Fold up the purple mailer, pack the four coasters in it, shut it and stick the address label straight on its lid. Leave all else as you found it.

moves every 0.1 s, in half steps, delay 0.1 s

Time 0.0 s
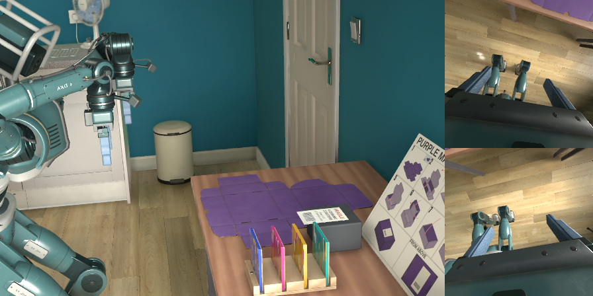C519 R420632625501600500515500401110e365589576 L422629701501600500514500401110e402587772

hold
R500496500 L500496500
R500488500e500488500 L500488500e500488500
R500474500e500474500 L500474500e500474500
R500462500e500462500 L500462500e500462500
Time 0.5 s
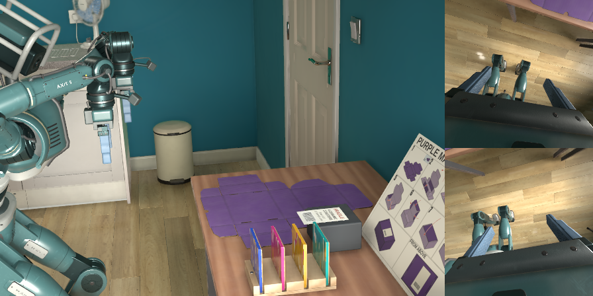C519 R421630625501600500515500401110e364588576 L422627701501600500515500401110e402586772

R500454500e500456502 L500454500e498456500
R500450500e500454502 L500450500e498456498
R500452500e500456502 L500452500e498456498
R500458500e500458500 L500458500e500460500
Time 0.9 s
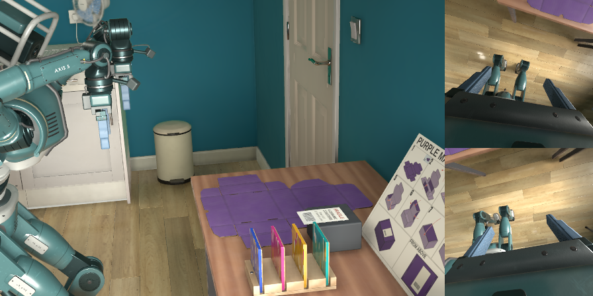C519 R420620625501600500515500401110e364579576 L422617701501600500515500401110e402578772

R500460500e500460500 L500462500e500460500
R500462500e500460500 L500464500e502460500
R500458500e500458500 L500456500e500458500
R500460500e500458500 L500458500e500458500
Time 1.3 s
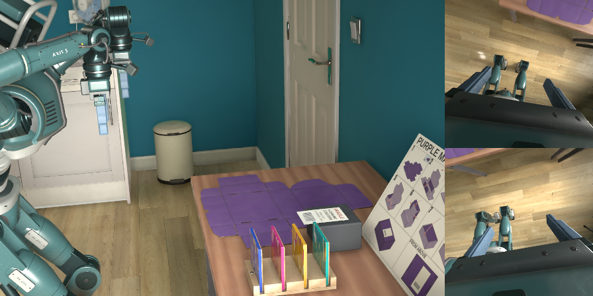C519 R420611625501600500515500401110e364570576 L422609701501600500514500401110e402569772

R500460500e500458500 L500460500e500458500
R500460500e500458500 L500460500e500458500
R500456500e500458500 L500458500e500458500
R500456500e500458500 L500458500e500458500
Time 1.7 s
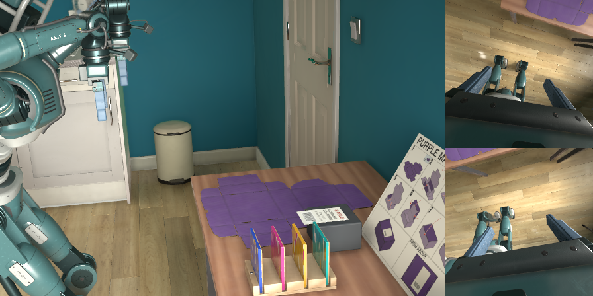C519 R421603625501600500515500401110e364561576 L422599701501600500515500401110e402560772

R500460500e500460498 L500460500e500460500
R500462500e500460498 L500460500e500460500
R500464500e500460498 L500462500e502460502
R500470500e501462496 L500470500e502462502
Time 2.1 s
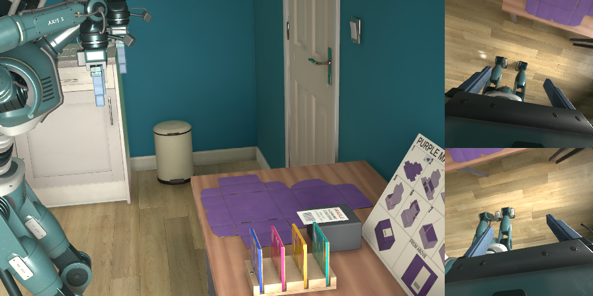C519 R421594625501600500515500401110e364553576 L422591701501600500515500401110e402551772

R500482500e501476496 L500482500e502474502
hold
hold
hold
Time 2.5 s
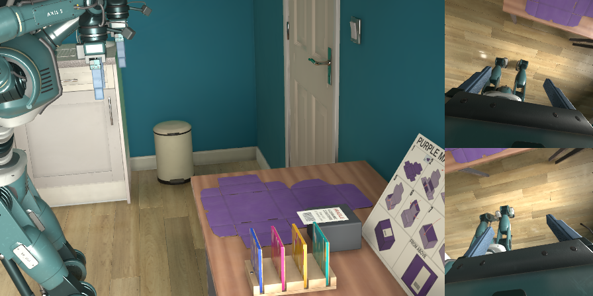C519 R420591625501600500515500401110e365547576 L422588701501600500515500401110e402546772

hold
hold
B501499500
B505496500
B511491500
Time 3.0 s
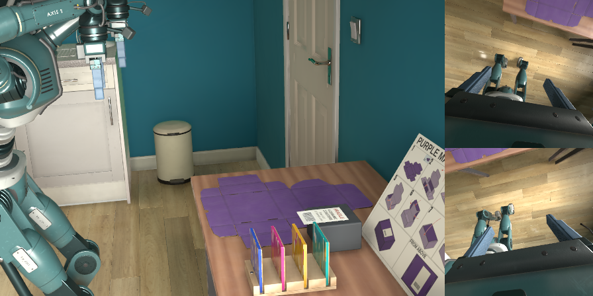C519 R421591625501600500515500401110e365547576 L422587700501600500515500401110e402546772

B518485500
B524479500
B530474500
B535470500
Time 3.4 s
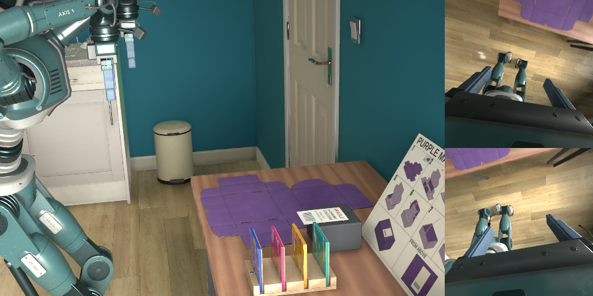C519 R430591619501600500515500401110e372547571 L431587695501600500515500401110e410546768

B539467500
B541465500
B542464500
B543463500
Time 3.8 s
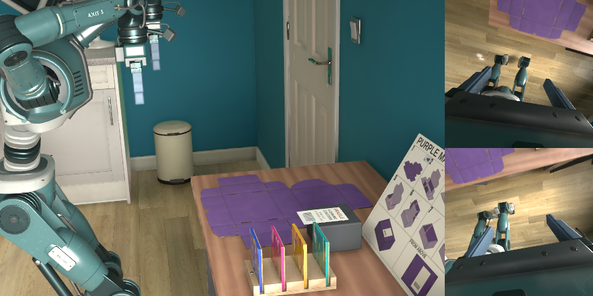C519 R449591608501600500515500401110e390547560 L450588683501600500515500401110e428546756

B543463500
B541464500
B538467500
B535470500
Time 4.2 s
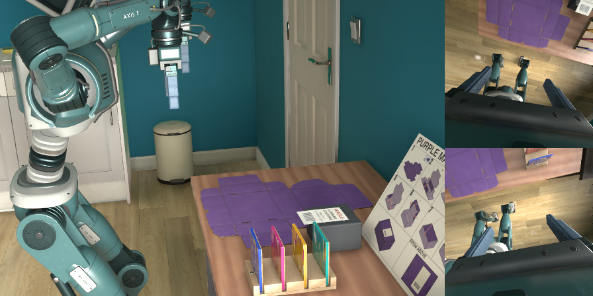C519 R469591595500600500515500401110e410547547 L470588670501600500515500401110e448546744

R498498502 B531474500
B525479500
B519484500
B512490500
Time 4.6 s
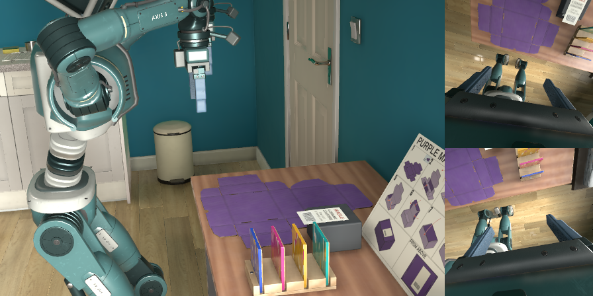C519 R483591586500600500515500401110e425547538 L484588662500600500515500401110e463546734

B505495500
hold
hold
hold
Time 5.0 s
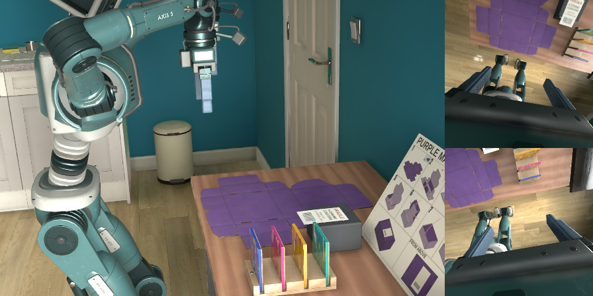C519 R484591585501600500515500401110e429547536 L486587660501600500515500401110e466546732

hold
hold
L498500498
L494502492495498505500
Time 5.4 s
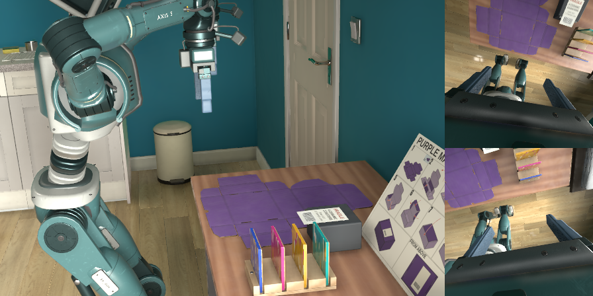C519 R484591585501600500515500401110e428547536 L486587661501600500515500401110e466546732

L487506485488494510500
L483510476482488516500e506514510
L475510466476484523500e508518510
L469506456470480532500e510524512
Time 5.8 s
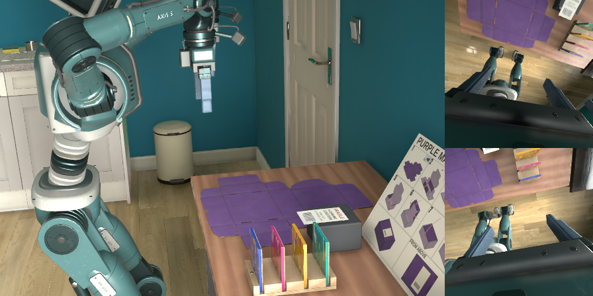C519 R484591585501600500515500401110e429547536 L483589657492599491521492402110e467548733

L462498449465476539500e513532517
L462488442461468547500e514538520
L461476438459462556500e514544522
L465462437458458567500e513548523
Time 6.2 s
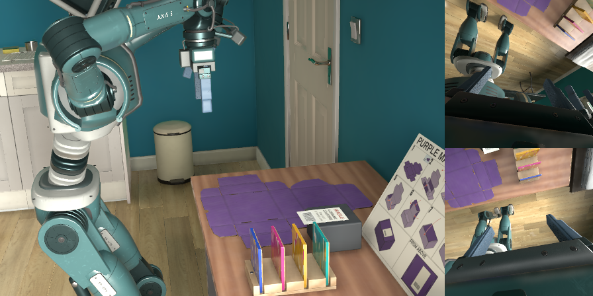C519 R484591585501600500515500401110e429547536 L475588645468587462545478413110e470554736

L477444437458454577500e513554523
L494428443460448587500e511556525
L519416453464446598500e508564528
L547412465465444609500e506568528
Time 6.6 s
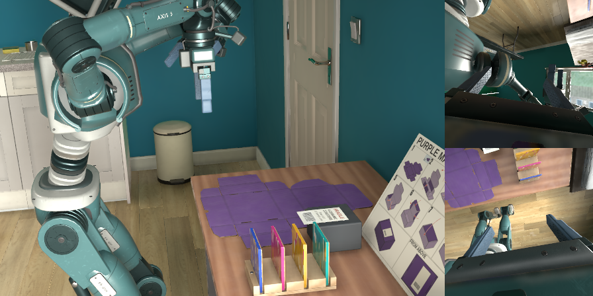C519 R484591585501600500515500401110e429547536 L471575633449545426581495441110e472564741

L578416481469444620500e501570531
L609430500471448629500e497572530
L635454518474452636500
L656488535476454642500
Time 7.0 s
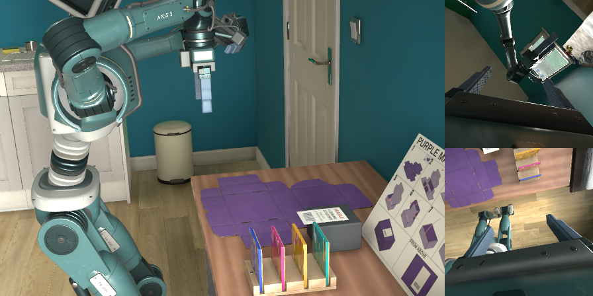C519 R484591585501600500515500401110e429548536 L490559630470487405574560469110e473578747

L667528550475458646500
L665574562477462649500
L651618569476468652500
L625654573476470652500
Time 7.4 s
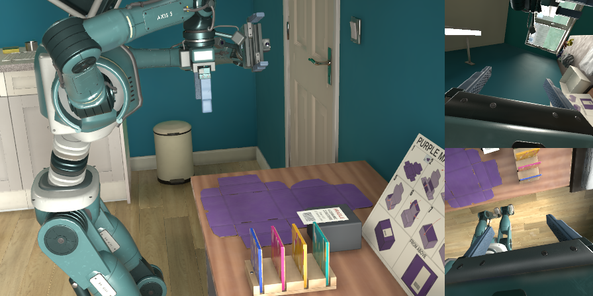C519 R485591585501600500515500401110e428548536 L524567640526470408491594467110e470595753

L591684572477472649500
L551700565478476645500e467562521
L517706563478476643500e463560520
L487694569482474633500e461542526
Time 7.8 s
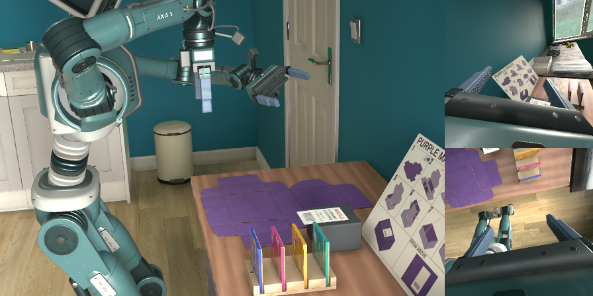C519 R484590585501600500515500401110e428548536 L540606654559507419423534446110e464608758

L468672579487470624500
L455642582489470612500
L443618579491470603500
L435598571495472593500
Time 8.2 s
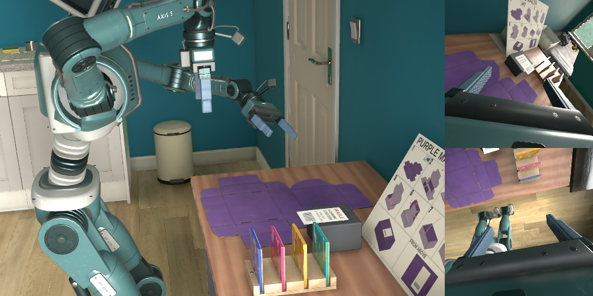C519 R484591585501600500515500401110e429547536 L533640671549550429439461431110e455614764

L429580562498474584500
L430562554498476573500
L434548547498480563500
L442536538499484551500
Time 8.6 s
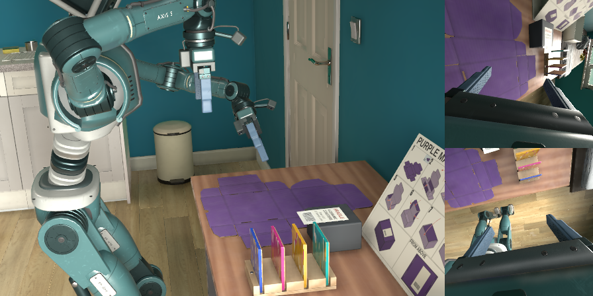C519 R484591585501600500515500401110e429547536 L519656684526571435485436425110e449615770

L453524528501488541500
L465516521501492531500
L479508512500494518500
L490504506500496508500
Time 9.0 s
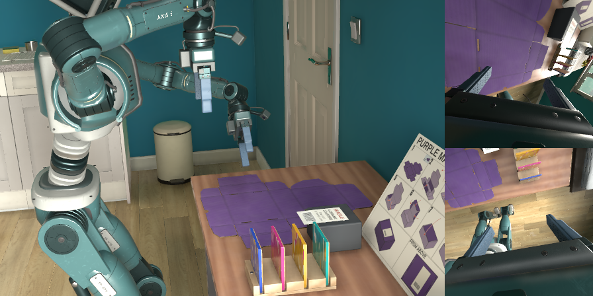C519 R484591585501600500515500401110e429547536 L510661690511576436509435424110e446614773

hold
hold
L500500500
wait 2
R501504496
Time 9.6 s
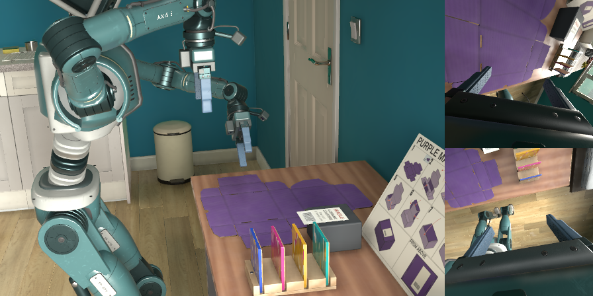C519 R484591585501600500515500401110e429547536 L509661690510577437511436424110e446614774

R504510491502500500500
R505520485506500501500
R507528479508500502500e498538481
R509536477508500502500e497542479
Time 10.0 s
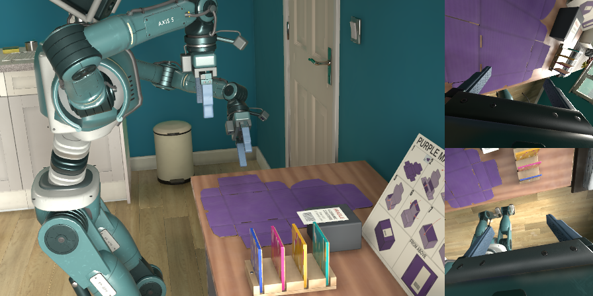C519 R485593583500600503515503401110e429550534 L509662690510577437511436424110e446614774

R511546478510498502500e501556476
R511558480512496503500e506568475
R511568486514492503500
R513576497514488503500e517584481
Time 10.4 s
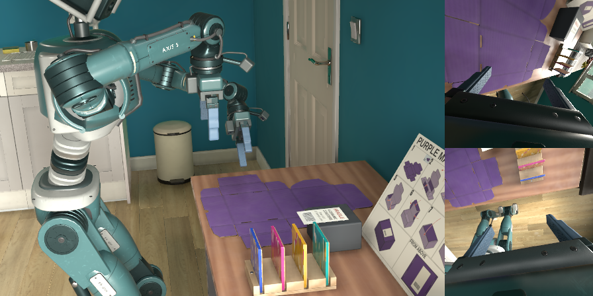C519 R487602578498600510516510402110e429562529 L509661690510577437511436424110e446614774

R514586509511484505500e527588488 L500502500
R513592523511480505500e536594494
R513594542513474505500e544602504 Le500500500
R513592560512468503500e554600514
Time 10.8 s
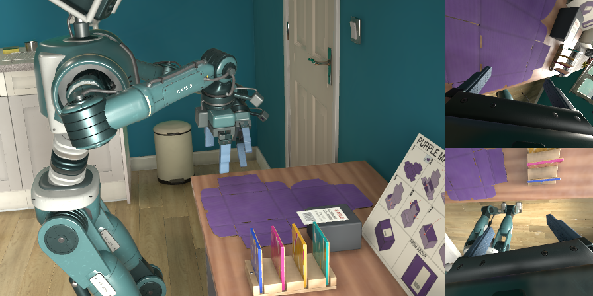C519 R490623581493598520529521407110e434581526 L509662690510577437511436424110e446614774

R512590576510462500500e562594526
R507584590508458500500e569586538
R503576603505452497500e575580548
R500566611504450493500e579568559
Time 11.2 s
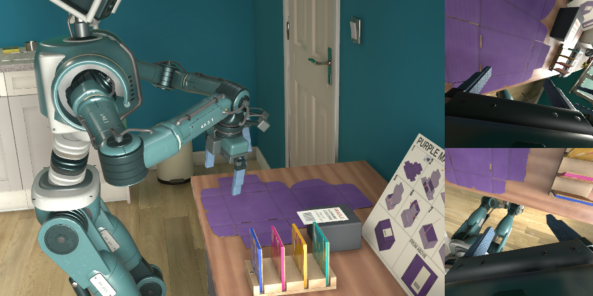C519 R493641598485596523554528420110e447602531 L509662690510577437511436424110e446614774

R495558614502446490500e578556565
R489548612501444488500e578544573
R486540610497444485500e577532579
R481532602496446483500e572520582
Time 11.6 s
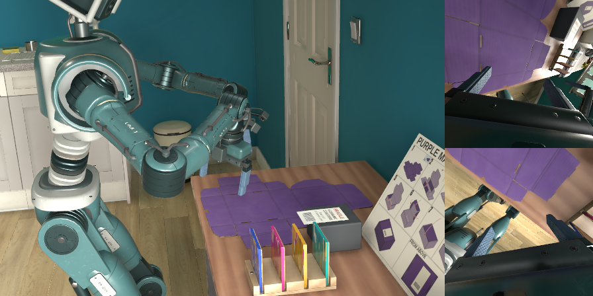C519 R492653622484597517583523448110e464614545 L509662690510577437511436424110e446614774

R479524594494448482500e564510578
R479520583494450480500e557502576
R482516572494454480500e550496571
R483514560494458482500e541492565
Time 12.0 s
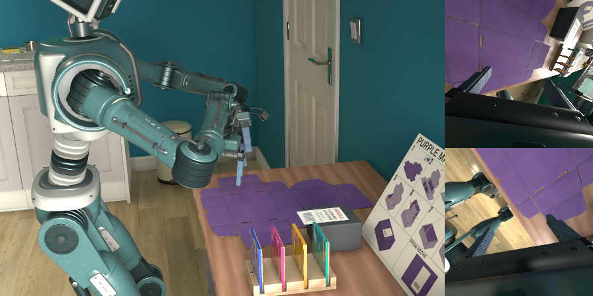C519 R488658641493599508598508482110e478617562 L509662690510577437511436424110e446614774

R483510549493462484500e534490559
R485508540495470487500e526490549
R489506530496476489500e520490537
R493504521496482491500e514492528
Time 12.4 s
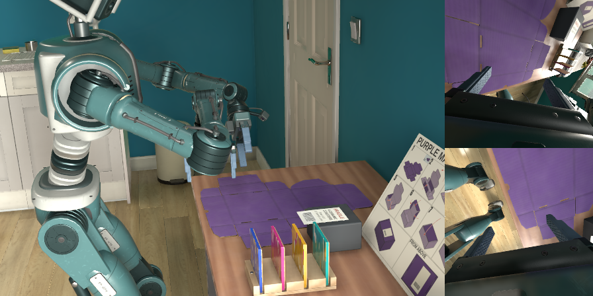C519 R484661651503600502600497508110e486615575 L509662690510577437511436424110e446614774

R495502511497490493500e508494518
hold
R500500502500498500500
hold
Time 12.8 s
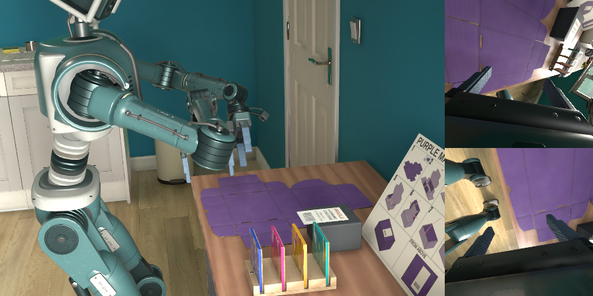C519 R484661654507600501599493515110e488614579 L509662690510577437511436424110e446614774

hold
R499512504500500500460 L504516493500500502460
R498524510500502500460 L507534485500500502460
R499530512500500500460 L508544481500500500460
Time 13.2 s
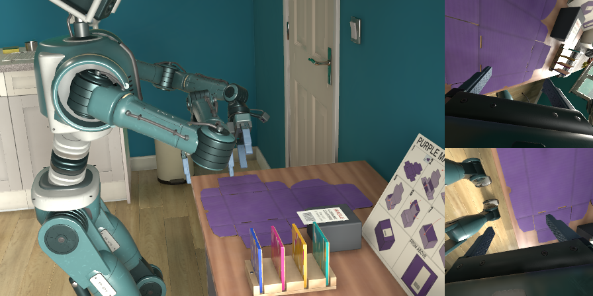C519 R483663654507600501599493515104e488614579 L510664689510577436512436424104e446615773

R499528512500500500460 L508544481500500498460
R499530512 L508542481500500500460
R499530512502500502500 L508542481500500500460
R501528513 L508540481500500500460
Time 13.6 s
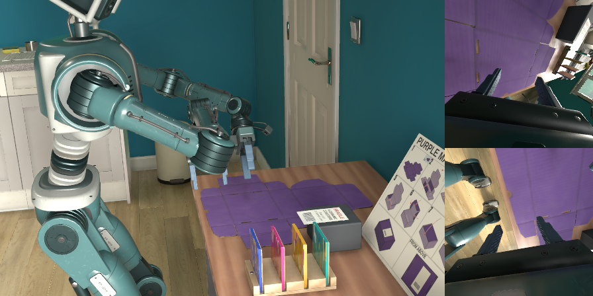C519 R483669657506600501599493515068e488617582 L511673685510577436512436424068e448619769

R499528512 L508540481500500500460
R497530512 L508542481500500500460
R499528512 L508542481500500500460
R499528512 L508542481500500500464
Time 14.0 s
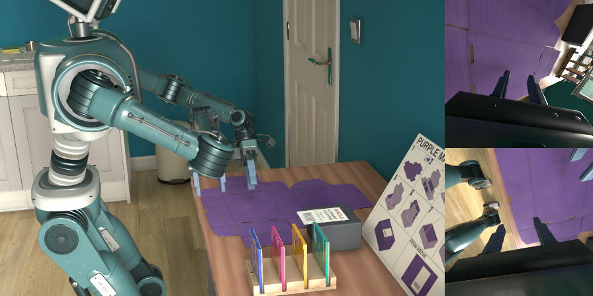C519 R483675660506600501599494515059e487620584 L513682681509576436512436424032e450624764

R499528512500500502500 L508542483
R499530512 L507538489e508512481
R499528512 L503536497
R499528512 L500528500
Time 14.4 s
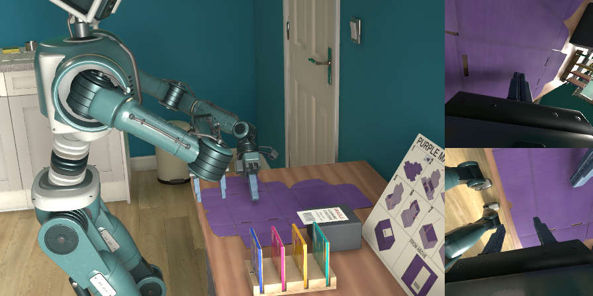C519 R483681662505600501599495515059e486623586 L515690678509576436512436424000e452628758

R499528512 L496522501
R499530512 L494522509502500500500
R501530513500500502500 L492522517
R503526507 L490522524
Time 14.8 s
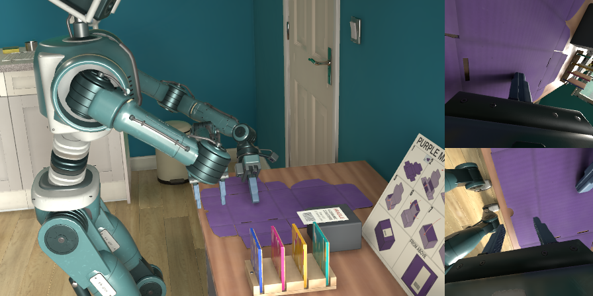C519 R483687665505600501599495515059e485626589 L515691678510575435511434425000e452629758

R502524502 L491522529
R500522502 L491524523
R500520502 L493526515
R502516500 L491528512
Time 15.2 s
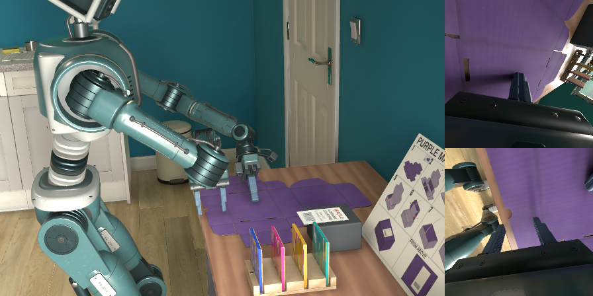C519 R483692665504600500599496515059e484628590 L514691680511575434510433426000e450629759

R502514500 L491530512
R502510500
hold
L491530512
R502510500
hold
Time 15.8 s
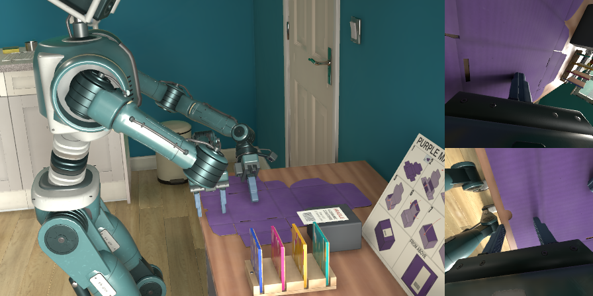C519 R483694665504600500599495515059e483629591 L514692680511574434510433426000e450629759

R505504495500500498500 L489536512
R508500492501502496500 L489542512
R514502491501502496500 L487542513
R519504496 L484544515
R527504500 L482544514
